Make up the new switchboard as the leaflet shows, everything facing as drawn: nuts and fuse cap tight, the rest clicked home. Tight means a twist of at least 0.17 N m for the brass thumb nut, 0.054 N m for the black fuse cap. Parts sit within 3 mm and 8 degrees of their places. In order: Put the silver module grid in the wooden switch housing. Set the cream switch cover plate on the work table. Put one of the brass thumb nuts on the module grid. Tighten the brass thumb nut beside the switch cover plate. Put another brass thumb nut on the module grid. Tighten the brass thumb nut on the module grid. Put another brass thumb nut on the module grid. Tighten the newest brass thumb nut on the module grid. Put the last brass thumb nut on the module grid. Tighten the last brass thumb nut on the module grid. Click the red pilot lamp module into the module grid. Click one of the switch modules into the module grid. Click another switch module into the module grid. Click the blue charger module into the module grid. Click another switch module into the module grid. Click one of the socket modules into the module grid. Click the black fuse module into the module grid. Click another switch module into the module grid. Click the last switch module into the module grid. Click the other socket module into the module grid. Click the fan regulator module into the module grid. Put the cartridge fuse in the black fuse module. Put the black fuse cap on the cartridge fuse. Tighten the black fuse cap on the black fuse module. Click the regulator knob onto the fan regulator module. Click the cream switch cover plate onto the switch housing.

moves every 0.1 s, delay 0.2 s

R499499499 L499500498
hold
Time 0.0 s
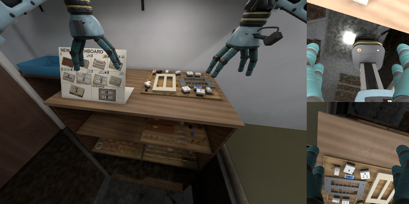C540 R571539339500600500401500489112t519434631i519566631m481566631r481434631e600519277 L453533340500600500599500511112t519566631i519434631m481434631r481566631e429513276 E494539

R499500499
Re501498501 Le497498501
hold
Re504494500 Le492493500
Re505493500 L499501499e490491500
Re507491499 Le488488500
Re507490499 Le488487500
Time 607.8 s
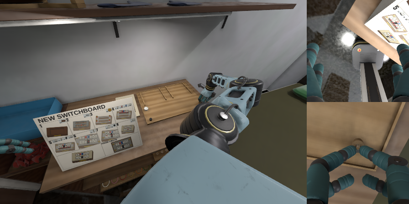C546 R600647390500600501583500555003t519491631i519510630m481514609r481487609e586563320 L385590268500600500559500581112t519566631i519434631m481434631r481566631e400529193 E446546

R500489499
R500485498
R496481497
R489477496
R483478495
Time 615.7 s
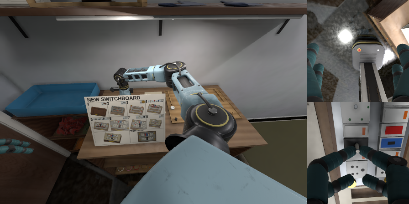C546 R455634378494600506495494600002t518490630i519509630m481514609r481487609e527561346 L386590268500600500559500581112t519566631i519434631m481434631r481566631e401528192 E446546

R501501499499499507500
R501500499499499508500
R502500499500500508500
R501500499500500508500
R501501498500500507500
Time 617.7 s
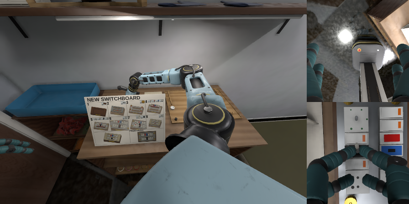C546 R454636378456590502496496600002t518490630i519509630m481514609r481487609e544563345 L385590268500600500559500581112t519566631i519434631m481434631r481566631e401528192 E446546

hold
hold
R501499499
hold
hold
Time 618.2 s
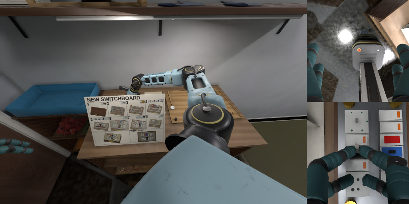C546 R454636378451587501496497600002t518490630i519509630m481514609r481487609e546563345 L385590268500600500559500581112t519566631i519434631m481434631r481566631e401528192 E446546

R500501499
R500503499500500501500
R500504499
R500504498
hold
hold
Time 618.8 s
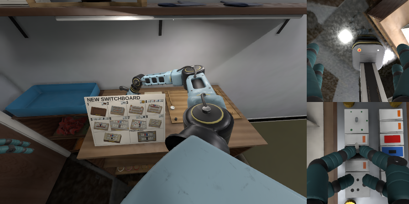C546 R454637378450587501496497600002t518490630i519509630m481514609r481487609e546564345 L385590268500600500559500581112t519566631i519434631m481434631r481566631e401528192 E446546

hold
R500500499
hold
hold
R500496499
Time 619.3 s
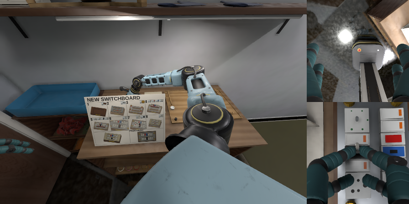C546 R454638378450587501496497600002t518491629i519509630m481514609r481487609e546564345 L385590268500600500559500581112t519566631i519434631m481434631r481566631e400528193 E446546

R500493499501499499500
R500490499501499497500
R500489499501500495500
R500490498501500491500
R499491498501500487500
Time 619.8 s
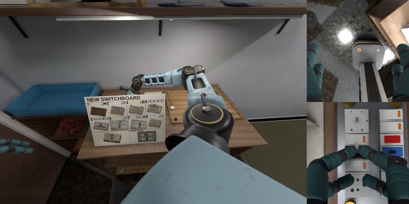C546 R454637378451587501495496600002t518490630i519509630m481514609r481487609e546564345 L385590268500600500559500581112t519566631i519434631m481434631r481566631e401528192 E446546

R499493498501500484500
R499493499502501483500
R500494499502501482500
R499494499502501482500e471493502
R499494499502500482500
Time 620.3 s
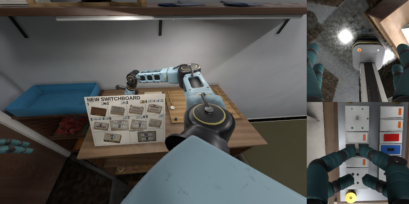C546 R454634378468595502494496600002t518490629i519509630m481514609r481487609e539562346 L385590268500600500559500581112t519566631i519434631m481434631r481566631e401528192 E446546

R499494499502500483500
R499494498502500484500
R499495498502500485500
R499496498501500489500
R500497499
